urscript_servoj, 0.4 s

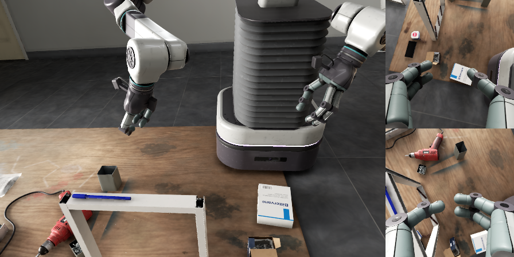R joints 49 57 -45 105 46 -103 -124, 559 -450 470, -22 -35 -91, -93 35 9, 14, tips 0 -16 130, 12 15 130, -12 15 130. L joints 33 22 -43 123 33 -83 61, 528 20 495, 10 -51 -85, -99 -15 -3, 60, tips 0 39 145, 12 -38 146, -12 -38 146. Torso joints 21. Camera 1153 -199 838, -84 -12 -53, -10 99 -7
servoj([0.8597, 0.9881, -0.7873, 1.8351, 0.8018, -1.7895, -2.1567]) # right
rq_move(227) # right
set_thumb([0.000, -0.016, 0.130]) # right
set_index([0.012, 0.015, 0.130]) # right
set_middle([-0.012, 0.015, 0.130]) # right
servoj([0.5763, 0.3805, -0.7472, 2.1555, 0.5825, -1.4464, 1.0628]) # left
rq_move(135) # left
set_thumb([0.000, 0.039, 0.145]) # left
set_index([0.012, -0.038, 0.146]) # left
set_middle([-0.012, -0.038, 0.146]) # left
set_torso([0.021])

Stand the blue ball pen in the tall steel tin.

servoj([0.8716, 1.0335, -0.7519, 1.9115, 0.8281, -1.8099, -2.1326]) # right
servoj([0.5886, 0.3635, -0.7304, 2.2171, 0.5549, -1.4998, 1.0691]) # left
rq_move(134) # left
set_thumb([0.000, 0.039, 0.146]) # left
set_torso([0.005])
